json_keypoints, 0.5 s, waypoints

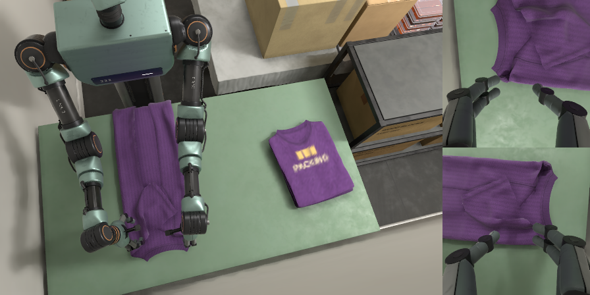R 598 -95 122, -9 32 -94, 99 12 -6, 54, tips 0 -36 145, 12 35 146, -12 35 146. L 635 87 120, -3 -12 -99, -100 -1 3, 54, tips 0 36 145, 12 -35 147, -12 -35 147. Base. Camera 749 93 1364, -30 15 -94, 23 97 8
{"right": {"points": [609.0, -133.3, 235.5, 561.3, -99.4, 124.4, 635.0, -90.8, 120.2], "thumb": [0.0, -36.4, 145.3], "index": [11.5, 35.0, 146.4], "middle": [-11.5, 35.0, 146.2]}, "left": {"points": [638.8, 101.6, 239.4, 598.3, 86.8, 121.5, 672.1, 87.2, 119.2], "thumb": [0.0, 36.0, 145.3], "index": [11.5, -34.9, 146.7], "middle": [-11.5, -34.9, 146.5]}, "base": [0.0, 0.0, 0.000]}

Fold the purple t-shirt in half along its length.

{"right": {"points": [646.0, -131.2, 249.2, 602.6, -115.4, 132.4, 676.8, -113.6, 128.7], "thumb": [0.0, -36.0, 145.3], "index": [11.5, 35.3, 146.5], "middle": [-11.5, 35.3, 146.3]}, "left": {"points": [646.4, 94.8, 249.1, 603.9, 78.4, 132.2, 677.7, 79.2, 128.5], "thumb": [0.0, 35.7, 145.3], "index": [11.5, -34.7, 146.7], "middle": [-11.5, -35.2, 146.5]}, "base": [0.1, 0.2, 0.001]}
